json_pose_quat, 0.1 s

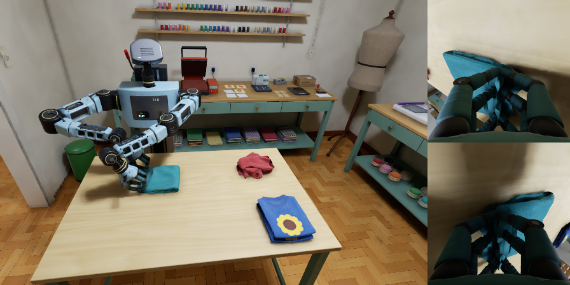R 352 -26 33, 10 49 -86, 0 87 50, 0, tips 18 -9 129, 19 7 128, -19 9 129, -19 -7 128. L 476 -26 34, -10 49 -87, 0 -87 -49, 0, tips 19 9 128, 19 -7 128, -19 -9 129, -19 7 128. Base. Camera 1318 176 788, -84 13 -53, 13 99 4
{"right": {"position": [0.352, -0.026, 0.033], "rotation": [0.046, 0.011, 0.965, 0.257], "gripper": 0.000, "thumb": [0.018, -0.009, 0.129], "index": [0.019, 0.007, 0.128], "middle": [-0.019, 0.009, 0.129], "ring": [-0.019, -0.007, 0.128]}, "left": {"position": [0.476, -0.026, 0.034], "rotation": [0.255, -0.966, -0.014, 0.048], "gripper": 0.000, "thumb": [0.019, 0.009, 0.128], "index": [0.019, -0.007, 0.128], "middle": [-0.019, -0.009, 0.129], "ring": [-0.019, 0.007, 0.128]}, "base": [0.000, 0.000, 0.000]}

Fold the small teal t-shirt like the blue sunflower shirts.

{"right": {"position": [0.352, -0.028, 0.035], "rotation": [0.047, 0.010, 0.970, 0.240], "thumb": [0.018, -0.013, 0.129], "index": [0.019, 0.010, 0.128], "middle": [-0.019, 0.010, 0.128], "ring": [-0.019, -0.010, 0.128]}, "left": {"position": [0.477, -0.027, 0.036], "rotation": [0.236, -0.970, -0.013, 0.048], "thumb": [0.019, 0.013, 0.129], "index": [0.019, -0.010, 0.129], "middle": [-0.019, -0.010, 0.129], "ring": [-0.019, 0.010, 0.129]}}
